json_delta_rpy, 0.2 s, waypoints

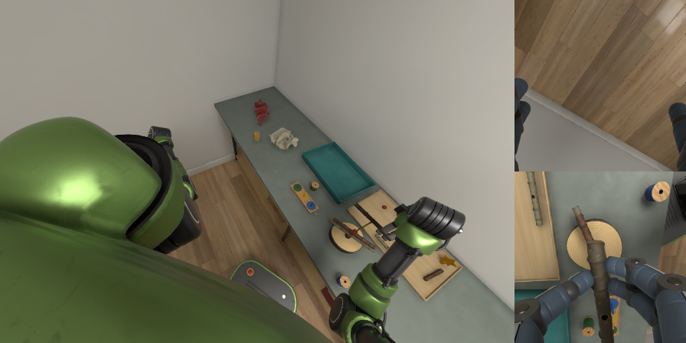R 474 -254 262, -6 4 -100, -90 44 7, 9, tips 0 -14 144, 12 12 146, -12 12 146. L 283 730 93, 0 0 -100, -100 0 0, 126, tips 0 75 145, 12 -74 147, -12 -74 147. Base. Camera 94 40 876, 48 30 -83, 53 -85 0

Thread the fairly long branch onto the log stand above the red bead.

{"right": {"position": {"x": 0.5, "y": -0.6, "z": -36.2}, "rotation": {"roll": 0.1, "pitch": -0.1, "yaw": 0.0}, "grip": 0.00, "thumb": {"thumb_x": 0.0, "thumb_y": 12.7, "thumb_z": -5.1}, "index": {"index_x": 0.0, "index_y": -12.1, "index_z": -5.1}, "middle": {"middle_x": 0.0, "middle_y": -10.3, "middle_z": -4.5}}, "left": {"position": {"x": 0.0, "y": -0.1, "z": 0.1}}}
